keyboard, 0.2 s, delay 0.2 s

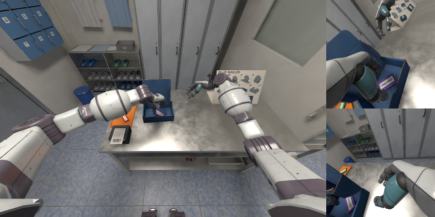R 209 571 673, -70 67 -25, -9 27 96, 46, tips 21 24 153, 30 91 155, 6 91 154. L -37 611 553, -5 100 5, -55 1 -83, 64, tips 21 -16 153, 30 -100 154, 6 -100 155. Base. Head 0 48. Camera 1533, 0 74 67, 100 0 0

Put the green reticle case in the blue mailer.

L> a53 r1 s19 q4 l1
